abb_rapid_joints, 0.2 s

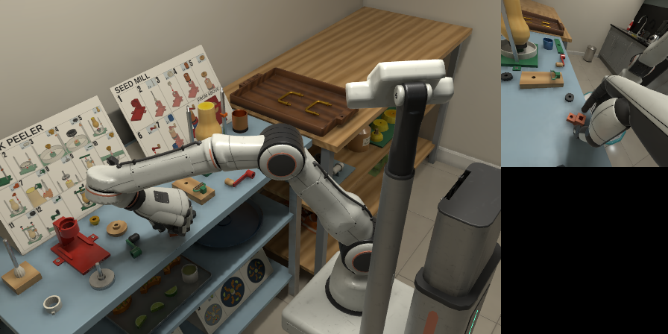R joints -39 29 77 -73 136 120, 527 228 38, 22 -16 -96, -59 -81 0, 20, tips 22 37 176, 22 96 178, 9 62 106, -14 57 94, -30 56 85. Torso joints 334. Base. Camera -325 853 985, 53 -60 -59, -77 -64 -4
MoveAbsJ [-39.4,29.3,77.4,-73.1,136.0,120.0], vmax, fine, tool0;
g_MoveTo 20.5;
Set_thumb [21.7,37.0,176.4];
Set_index [21.5,95.8,178.0];
Set_middle [9.1,61.7,105.8];
Set_ring [-14.0,57.2,94.1];
Set_little [-30.4,55.5,84.8];
Set_torso [334.4];
Set_base [0.0,0.0,0.0];

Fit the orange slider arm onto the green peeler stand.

MoveAbsJ [-39.2,29.6,78.2,-71.5,133.6,121.9], vmax, fine, tool0;
g_MoveTo 14.1;
Set_thumb [21.6,41.0,176.3];
Set_index [21.4,91.7,178.0];
Set_middle [8.3,61.9,105.5];
Set_ring [-14.8,57.3,93.9];
Set_little [-29.8,55.5,85.2];
